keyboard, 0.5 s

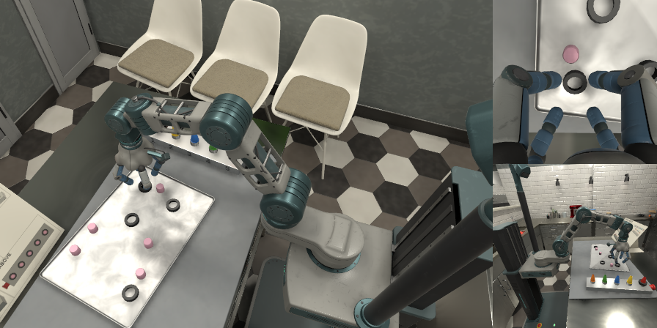R -272 916 637, 0 100 0, -88 0 -47, 56, tips 0 -37 157, 38 0 158, 0 38 158, -37 0 157. Base. Camera 993, 4 79 61, 100 -5 0

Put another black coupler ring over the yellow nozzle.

> a1 f38 x11 thumb 0 5 0 index -6 0 0 middle 0 -6 0 ring 5 0 0
